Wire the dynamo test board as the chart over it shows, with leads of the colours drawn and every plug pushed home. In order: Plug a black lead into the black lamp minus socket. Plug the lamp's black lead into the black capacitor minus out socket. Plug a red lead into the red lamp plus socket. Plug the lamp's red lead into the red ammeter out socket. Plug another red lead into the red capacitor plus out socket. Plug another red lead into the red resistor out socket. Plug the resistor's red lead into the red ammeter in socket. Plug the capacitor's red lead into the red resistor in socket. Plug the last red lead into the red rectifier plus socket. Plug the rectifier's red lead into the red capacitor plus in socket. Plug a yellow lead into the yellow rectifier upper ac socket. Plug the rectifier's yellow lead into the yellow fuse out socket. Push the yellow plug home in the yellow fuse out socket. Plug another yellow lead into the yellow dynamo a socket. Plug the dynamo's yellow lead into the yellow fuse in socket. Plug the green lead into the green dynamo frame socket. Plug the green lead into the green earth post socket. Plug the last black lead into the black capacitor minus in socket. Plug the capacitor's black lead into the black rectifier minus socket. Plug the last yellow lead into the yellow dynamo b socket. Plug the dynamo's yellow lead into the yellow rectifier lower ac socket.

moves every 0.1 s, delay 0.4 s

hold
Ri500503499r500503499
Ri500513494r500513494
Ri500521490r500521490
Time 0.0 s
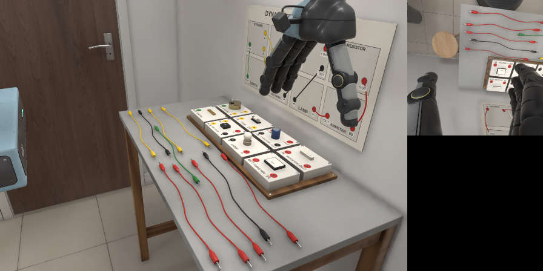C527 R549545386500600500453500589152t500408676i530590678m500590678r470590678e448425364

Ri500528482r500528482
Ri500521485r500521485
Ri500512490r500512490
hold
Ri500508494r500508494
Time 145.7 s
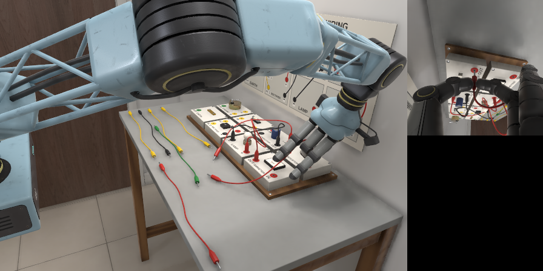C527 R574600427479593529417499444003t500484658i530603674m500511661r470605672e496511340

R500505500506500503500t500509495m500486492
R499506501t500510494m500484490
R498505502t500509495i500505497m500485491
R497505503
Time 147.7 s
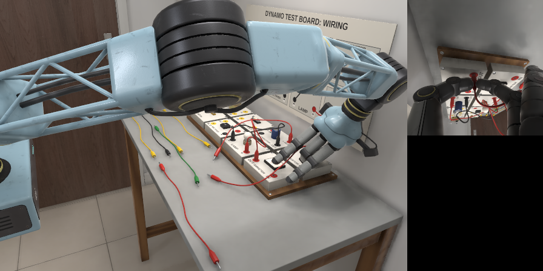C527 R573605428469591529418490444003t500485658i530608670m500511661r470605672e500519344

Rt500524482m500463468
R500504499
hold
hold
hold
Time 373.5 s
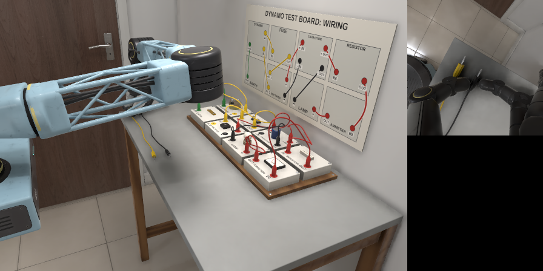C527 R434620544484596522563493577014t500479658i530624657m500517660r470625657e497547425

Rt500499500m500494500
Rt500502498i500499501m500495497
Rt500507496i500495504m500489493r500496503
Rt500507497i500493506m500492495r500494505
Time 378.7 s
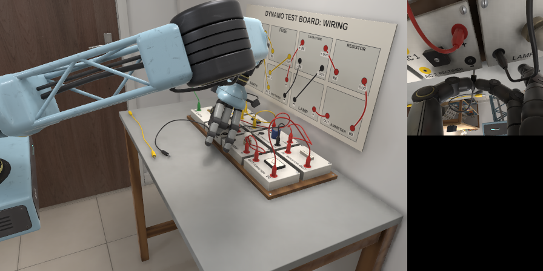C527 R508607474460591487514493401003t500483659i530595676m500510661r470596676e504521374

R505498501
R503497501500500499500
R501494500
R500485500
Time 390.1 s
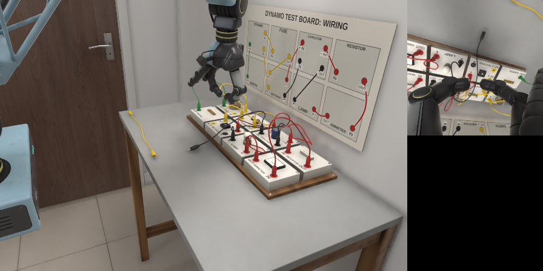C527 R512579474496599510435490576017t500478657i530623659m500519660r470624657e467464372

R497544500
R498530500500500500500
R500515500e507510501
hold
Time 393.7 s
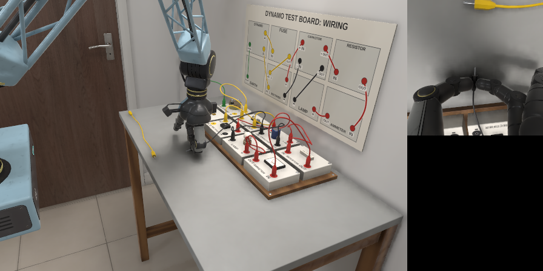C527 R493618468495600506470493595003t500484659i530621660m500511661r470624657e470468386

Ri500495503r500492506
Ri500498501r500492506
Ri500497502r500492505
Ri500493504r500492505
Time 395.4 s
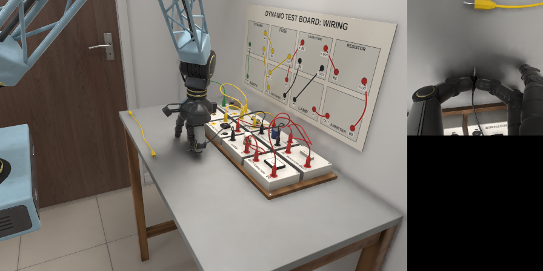C527 R492618468494600506470493595003t500484658i530598675m500511660r470595676e470468386

R501472500500487498500
R503483502501479498500e501500486
R504489502503473497500e508505484
R505494501503469497500e510507483
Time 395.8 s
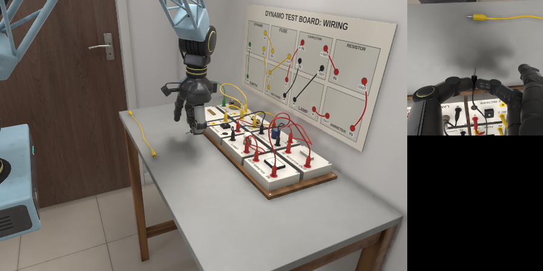C527 R493600468495600506468493594003t500484658i530596676m500511660r470595677e462460381

R504496502504467496500e512509482
R504497502505467497500
R504496501505467497500
R505497501505467498500
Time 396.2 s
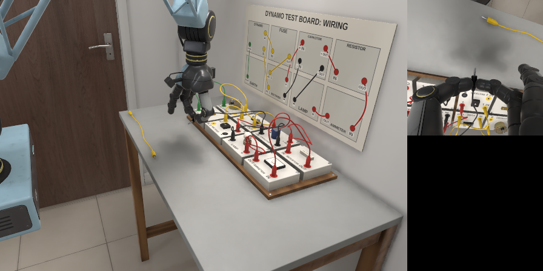C527 R494593469498600507438493578003t500484658i530596676m500511660r470595677e461459375

R505497503505467499500
R506497502506467500500
R505497501506467500500
R505498501506467501500
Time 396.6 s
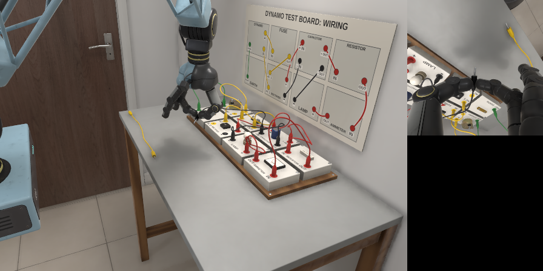C527 R496591470498599513407493537003t500484658i530596676m500511660r470595677e467464366

R505498503506467501500
R506499502505467502500
R505498503505466503500
R505499503505466504500
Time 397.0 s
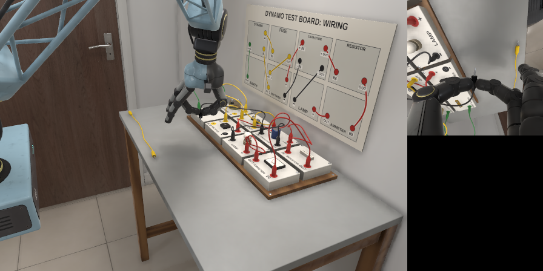C527 R498590471490598518401493487003t500484658i530596676m500511660r470595677e477475356

R506499503504467504500
R506498504503467504500
R505498504503467505500
R505499504502467505500
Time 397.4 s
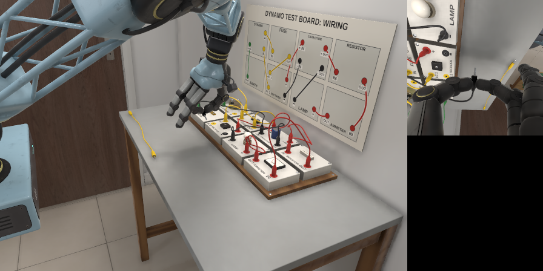C527 R500589472478596518421493440003t500484658i530596676m500511660r470595677e488491350

R506500503501467505500
R505501505501468505500e513527531
R504505504500471505500
R503513503499478504500
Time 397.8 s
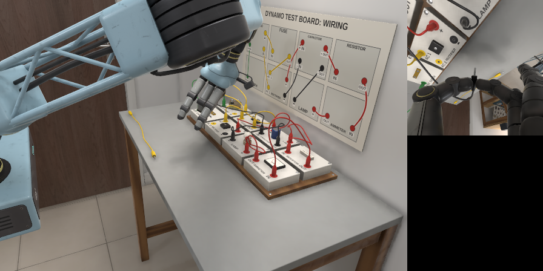C527 R502588473465593508460493409003t500484658i530596676m500511660r470595677e498507354

R501521502499485502500
R501534501
R500543500500498500500
R500540500
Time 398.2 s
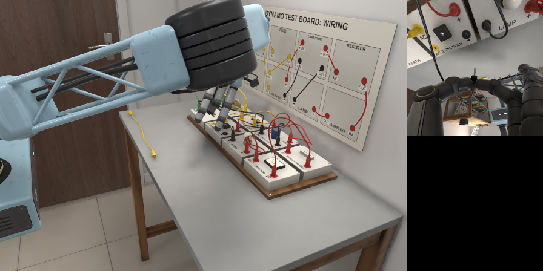C527 R504589474458591493501493400003t500484658i530596676m500511660r470595677e503519366

R500529500
R500515500
hold
hold
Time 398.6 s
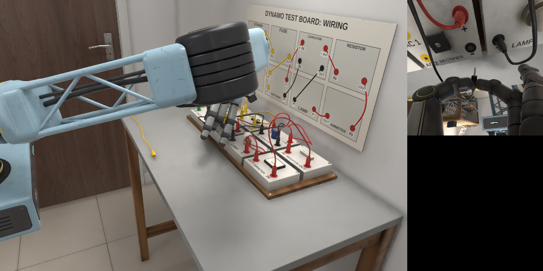C527 R505603474457589486515492401003t500484658i530596676m500511660r470595677e506527372

hold
hold
R506497501
R511493502500500499500
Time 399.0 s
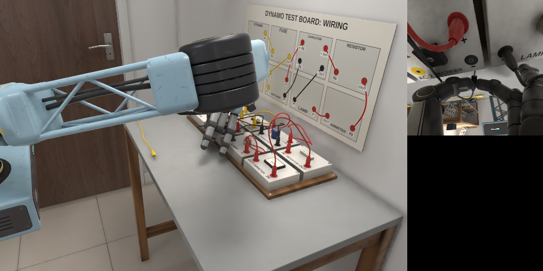C527 R505611474458590486515492401003t500484658i530596676m500511660r470595677e507531372

R510492502500500498500
R507492502500500497500
R508492501501500497500
R509493501501499497500
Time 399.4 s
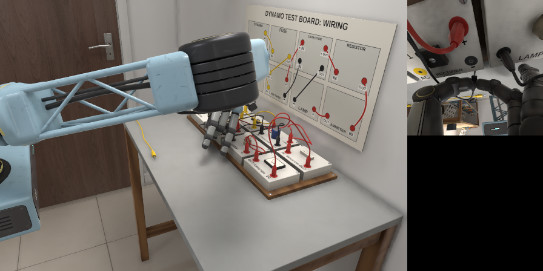C527 R506610474458590487515492401003t500484658i530596676m500511660r470595677e507531372

R509495501500499496500
R507496502500500496500
R506498501
R505499499501500498500
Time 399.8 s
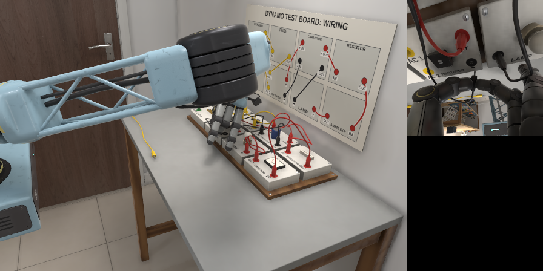C527 R510606475461591487514492401003t500484659i530596676m500511660r470595677e506528373

R503498500
R501493500e500499499
R500485500e499495500
R500475500e497489499
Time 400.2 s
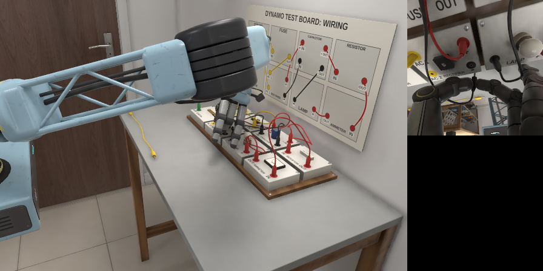C527 R513605476465593487515492401003t500484659i530596676m500511660r470595677e506526374

R499461500
R500450500
R500448500
R500454500500502501500
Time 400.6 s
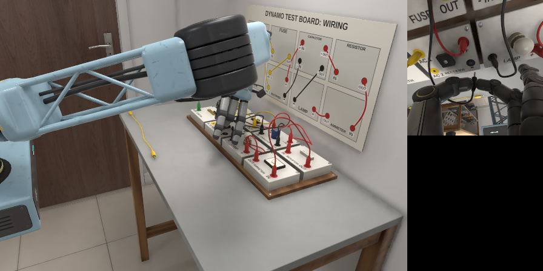C527 R514601476466593488515492401003t500484658i530596676m500511660r470595677e505525373

R500467500500507501500
R501481499500514501500
R502491499501522500500
R503497499501528500500
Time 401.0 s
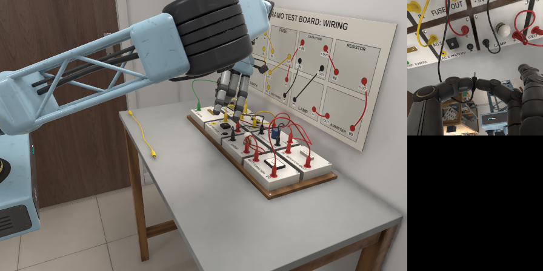C527 R514580476466593488514493401003t500484658i530596676m500511660r470595677e502515373

R502501498501531500500e496494472
R503505498502532500500
R502509498502532500500
R502509499502533499500
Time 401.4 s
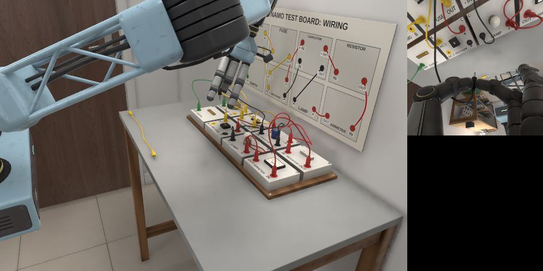C527 R514572476464593498489493401003t500484658i530596676m500511660r470595677e500509369

R502510499501533499500
R502510499501532499500
R502509499501532498500
R501509499501532498500
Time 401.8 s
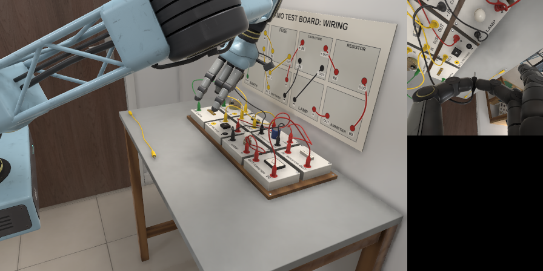C527 R515574475467593514449495414003t500484658i530596676m500511660r470595677e497505357

R501509499502531498500
R502511500501530499500
R501513500501526499500
R501517500500520499500
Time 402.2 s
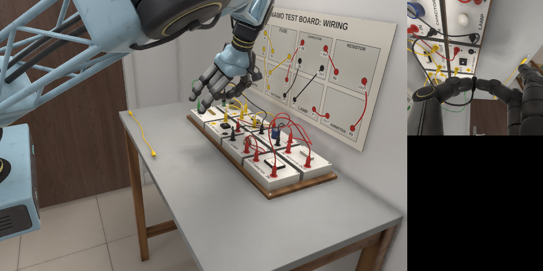C527 R517579476479594528414497449003t500484658i530596676m500511660r470595677e491496348

R501528499500511499500
R500537500500504499500
R500535500
R499526499
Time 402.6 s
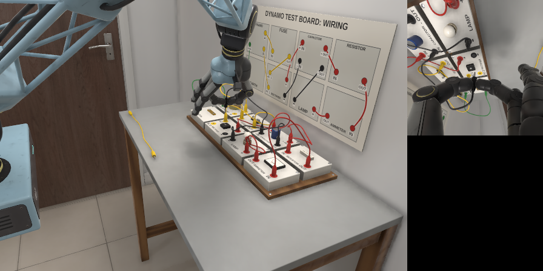C527 R517584476497593536400499494003t500484658i530596676m500511660r470595677e482484348

R500513500
R500504500
hold
hold
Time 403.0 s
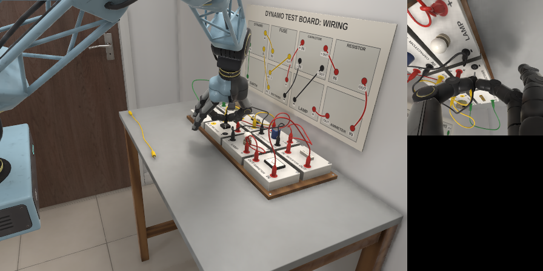C527 R518598476500593536400499501003t500484658i530596676m500511660r470595677e484484351

R500503499504500497500t500513492m500480488r500501499
R500506499507500495500t500517489i500500499m500474482
R499506500506500496500t500518488m500473481r500500499
R500505503t500519488i500499500
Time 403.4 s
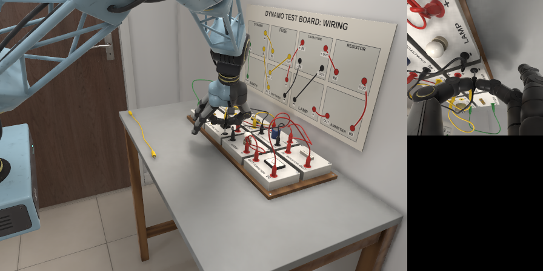C527 R518601476500593536400500501003t500484658i530596676m500511660r470595677e485485352

R500505503m500473480
R500504501
R500503500500500501500
R500504500500500503500
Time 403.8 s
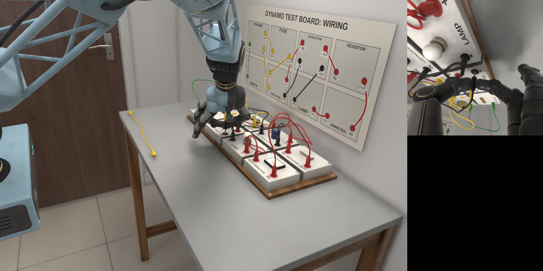C527 R518603476505590543400505501003t500484659i530595676m500510660r470595676e483484350

R500505500500500508500
R500505500500500512500
R500506500500500510500
R499505501500500505500
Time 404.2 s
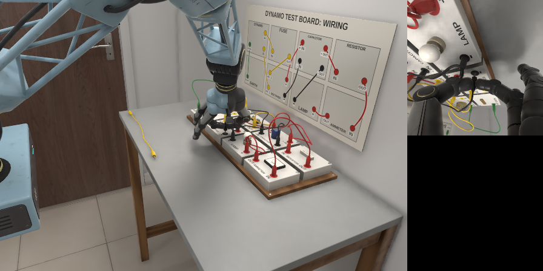C527 R518604477504590543400504501003t500484659i530595676m500511661r470595676e484485350

R499503500500500502500
R499503500
hold
hold
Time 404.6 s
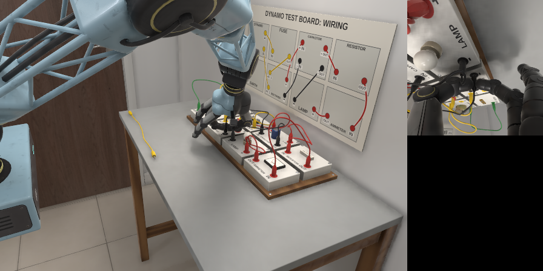C527 R518606477492590543400491501003t500484659i530595676m500511661r470595676e490495347

hold
hold
hold
hold
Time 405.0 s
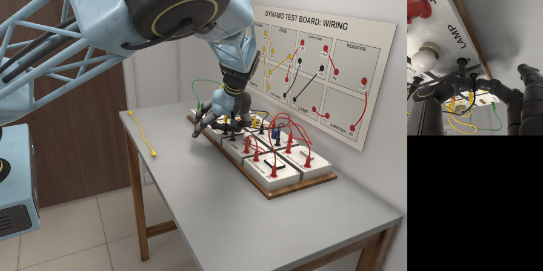C527 R518606477492590543400490501003t500484659i530595676m500511661r470595676e490496346

hold
R499502500t500524483m500465471
R499503500t500525482m500463469
R499504500
hold
R499504500
R499504500
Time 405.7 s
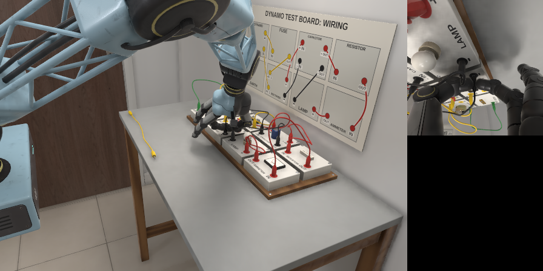C527 R518606477492590543400490501003t500484659i530595676m500511661r470595676e490496347

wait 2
R499506500
R499509500
R499510500
R499509500
R499508500
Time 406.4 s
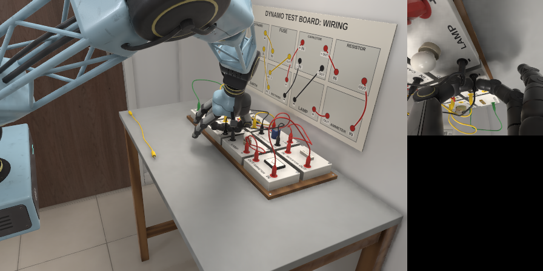C527 R518606477492590543400490501003t500484659i530595676m500511661r470595676e491496347

R499507500
R499506500
hold
Rm500462467r500500501
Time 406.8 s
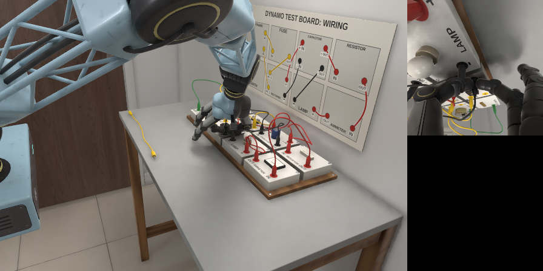C527 R518608477492590543400490501003t500485659i530595676m500511661r470595676e491497347

hold
hold
R500500500500500500500
hold
hold
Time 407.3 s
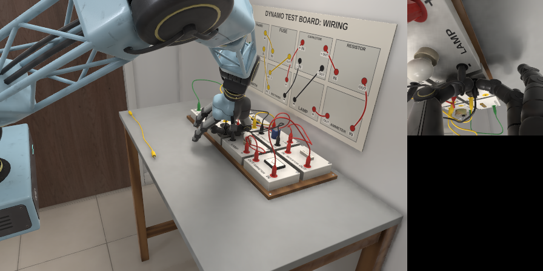C527 R518609477492590543400490501003t500485659i530595676m500511662r470595676e491498347

hold
R500501500i500501499m500463469r500501499
R499503500t500515489i500511494m500476481r500511494
R499504500499500501500t500501497i500523487m500496494r500519489
Rt500494499i500522487m500508498r500527483
Rt500493500i500516489m500509499r500521485
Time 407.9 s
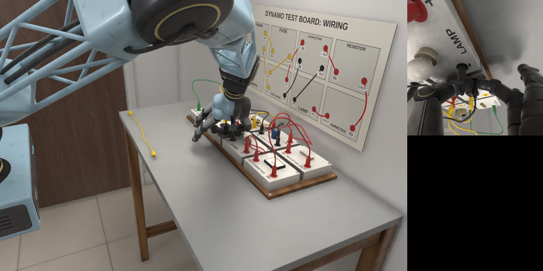C527 R518609477492590543400490501003t500485659i530595676m500511662r470595677e491497347

Rt500492501i500510491m500510500
Rt500492502i500508493m500504501
Rt500493502
hold
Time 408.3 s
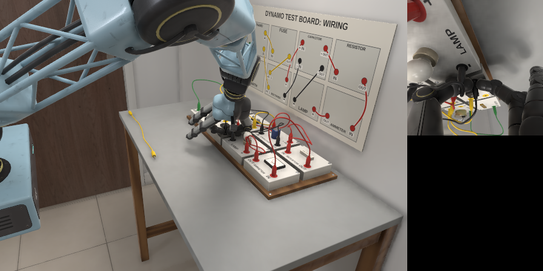C527 R518610477491590542401490501004t500484657i530614666m500512660r470612667e492498347

Rt500495503m500499500
hold
Rt500496504
hold
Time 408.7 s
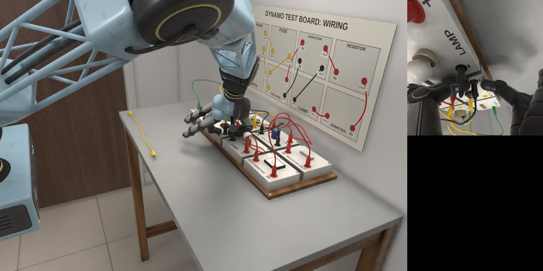C527 R518610477491590542401490501018t500478656i530625657m500520660r470624657e492498347

hold
R501497501t500497504
R501492501
R500488502
R500487501t500502499
R500487501t500503498
R500488501
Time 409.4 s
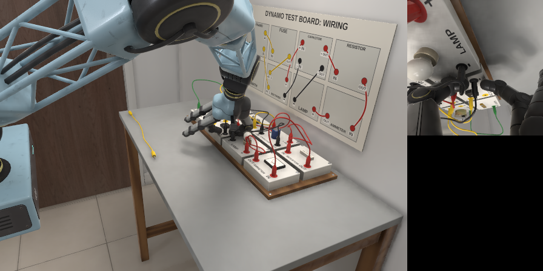C527 R518609477491590542401490502020t500476659i530625657m500520660r470624657e491497347

R500493501t500502498
hold
hold
Rt500501500
